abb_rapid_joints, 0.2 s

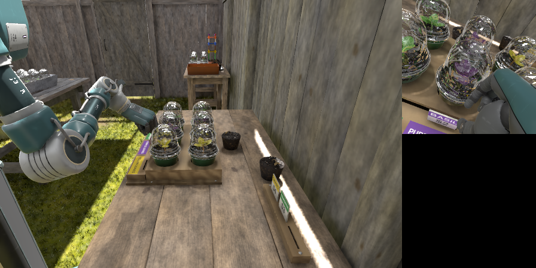R joints 17 7 -70 105 -23 -93 97, 395 124 111, 16 23 -96, 91 -42 5, 8, tips 15 30 124, 15 64 125, 7 44 73, -10 41 66, -21 39 59. Torso joints 854. Base. Camera 312 -680 470, 31 85 -43, 94 -35 -1
MoveAbsJ [17.0,7.3,-69.5,105.3,-22.6,-93.1,96.6], vmax, fine, tool0;
g_MoveTo 8.4;
Set_thumb [14.6,30.5,124.4];
Set_index [15.1,63.7,125.3];
Set_middle [6.5,44.0,73.4];
Set_ring [-10.2,40.6,65.5];
Set_little [-21.4,39.4,58.5];
Set_torso [853.9];
Set_base [0.0,0.0,0.0];

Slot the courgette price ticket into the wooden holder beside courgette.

MoveAbsJ [19.5,7.5,-66.6,113.4,-19.8,-100.6,91.2], vmax, fine, tool0;
g_MoveTo 9.0;
Set_thumb [14.8,30.2,124.4];
Set_index [14.5,64.3,125.3];
Set_ring [-10.2,40.6,66.5];
Set_little [-20.8,39.5,59.1];
Set_base [0.1,0.1,0.0];
